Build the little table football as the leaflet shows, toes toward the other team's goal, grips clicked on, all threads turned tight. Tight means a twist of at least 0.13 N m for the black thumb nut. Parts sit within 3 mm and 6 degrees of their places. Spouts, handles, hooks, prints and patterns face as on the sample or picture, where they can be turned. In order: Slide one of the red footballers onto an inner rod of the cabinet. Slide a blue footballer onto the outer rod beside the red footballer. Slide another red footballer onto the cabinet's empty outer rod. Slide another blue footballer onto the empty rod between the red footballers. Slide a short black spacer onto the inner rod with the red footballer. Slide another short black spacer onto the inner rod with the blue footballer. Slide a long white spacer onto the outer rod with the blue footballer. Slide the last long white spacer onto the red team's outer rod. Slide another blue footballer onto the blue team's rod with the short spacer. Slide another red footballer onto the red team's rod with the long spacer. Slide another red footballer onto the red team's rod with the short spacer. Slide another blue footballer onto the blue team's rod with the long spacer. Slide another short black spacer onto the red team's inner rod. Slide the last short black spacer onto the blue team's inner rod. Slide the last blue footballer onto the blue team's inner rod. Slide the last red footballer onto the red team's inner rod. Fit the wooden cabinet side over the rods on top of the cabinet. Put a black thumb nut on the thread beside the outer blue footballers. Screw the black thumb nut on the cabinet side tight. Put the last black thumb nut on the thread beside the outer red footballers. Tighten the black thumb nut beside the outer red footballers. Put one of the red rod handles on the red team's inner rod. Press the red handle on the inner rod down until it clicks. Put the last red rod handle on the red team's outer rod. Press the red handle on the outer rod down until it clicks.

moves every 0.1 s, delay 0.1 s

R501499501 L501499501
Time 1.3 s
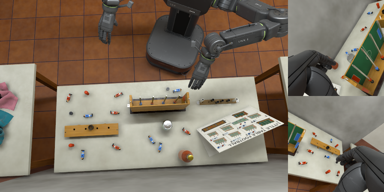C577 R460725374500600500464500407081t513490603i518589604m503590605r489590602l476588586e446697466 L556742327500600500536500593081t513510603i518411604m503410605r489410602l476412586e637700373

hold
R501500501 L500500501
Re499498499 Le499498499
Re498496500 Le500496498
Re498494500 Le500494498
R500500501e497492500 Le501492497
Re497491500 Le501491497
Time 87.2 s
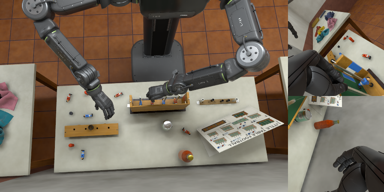C577 R452739285475582449589499455051t512508604i518571605m503571605r490571603l477573592e399678373 L509763310490599488599511504003t513471604i517457605m503452605r490460602l477459592e592674325

hold
hold
L501499502
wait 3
L501505502496499499500
L501511503491499498500t499489496i500504498
L501515504485499497500
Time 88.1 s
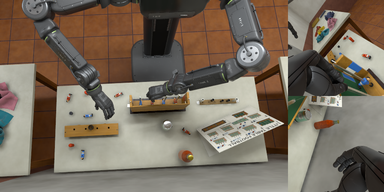C577 R451739285475582449589499455051t512508604i518571605m503571605r490571603l477573592e399678373 L509763310490599487599510504003t513471604i517457605m503452605r490460602l477459592e593675325

L501514504480499497500i500504499
L500512503477498497500i500503499
L500511503476498496500t499490497m501507497
L500512503476498496500
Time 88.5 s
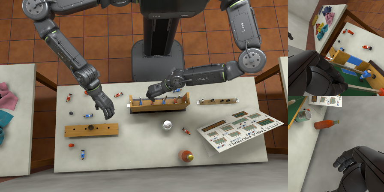C577 R452739285475582449589499455051t512508604i518571605m503571605r490571603l477573592e399678373 L509769310495594465600507504003t512470604i518458605m503451606r490460602l477459592e600695329

L500512503477498496500i500501500m501508496
L500513502477498497500i500499500e497535511
L501513502477498497500
L501513502476498496500t501489497
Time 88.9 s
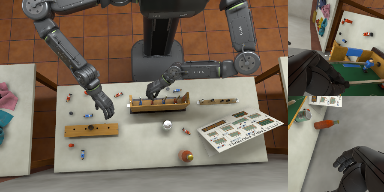C577 R451739285475582449589499455051t512508604i518571605m503571605r490571603l477573592e399678373 L509773310500581442600503504003t511471604i518459605m503451606r490460602l477459592e600707332

L501515501477499496500
L501526501483499497500
L501538500e489530514
L501548499r500503498e488529515
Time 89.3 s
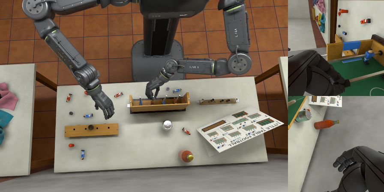C577 R451739286475582449589499455051t512508604i518571605m503571605r490571603l477573592e399678373 L509778310504566425600501505003t511471605i518460605m503451606r490459603l476459592e597718337

L501552499e487528515
L502551499e487527516
L502546499e488524516
L502534499t502489496r501502499l502501499e490518512
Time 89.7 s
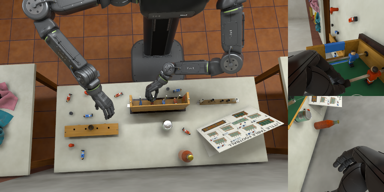C577 R452739285475582449589499455051t512508604i518571605m503571605r490571603l477573592e399678373 L508794310504565424600500506004t511472605i518460605m503451606r489460602l476459592e593726342

L502523499
hold
hold
L502502499
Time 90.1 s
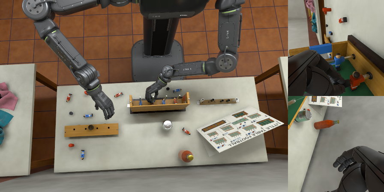C577 R451739285475582449589499455051t512508604i518571605m503571605r490571603l477573592e399678373 L508801310504565424600500506003t512472604i518460605m503451606r489459602l476459592e592729344

hold
hold
L501499501
hold
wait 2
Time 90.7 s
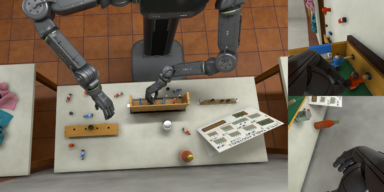C577 R451740285475582449589499455051t512508604i518571605m503571605r490571603l477573592e399678373 L508802310504565424600500506003t512472604i518460605m503451606r489459602l476459592e592729344

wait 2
Lt502489497
hold
Lt501492498m501506497
L501500500501500500500t500498499m500502499r500501500l501500500
L502501499502500501500t499501500m500499500r500499500l500499500
L502501498t500501500i500498501m500499500r500498500l500498500
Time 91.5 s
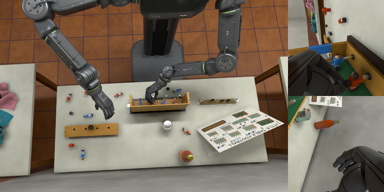C577 R451739285475582449589499455051t512508604i518571605m503571605r490571603l477573592e399678373 L508802311504566425600500506005t512473604i518460605m503451606r489459603l476458592e592729344

L502500500t500502500i500497501m500498500r500498500l499498500
L502495505t500502500i500496501m500498500r500497500l500497500
L501490512499500501500t500506500i500491501m500494500r500495499l500493500
L500483522t500510500i500478499m500490499r500480500l500485500
